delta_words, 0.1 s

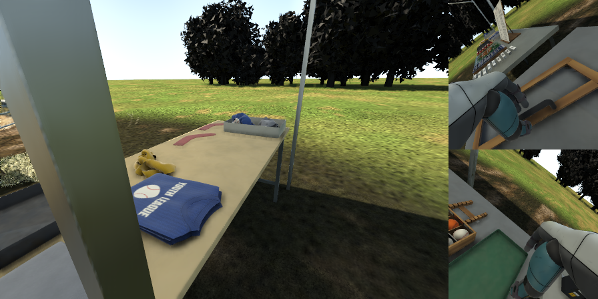R -1905 95 -2125, 1 100 0, 96 -1 -27, 53, tips 21 8 153, 21 108 155, 9 54 93. L -1464 373 -1371, 0 100 1, -61 0 -79, 29, tips 21 -33 153, 34 -82 154, 9 -83 154. Base. Camera 437, 0 36 93, 100 1 0

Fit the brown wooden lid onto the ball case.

R right 0 open 1t500500500i500500500m500500499 L down 4 near 1 tipaway 0 open 1t500500500i500501500m500500500 B500500500
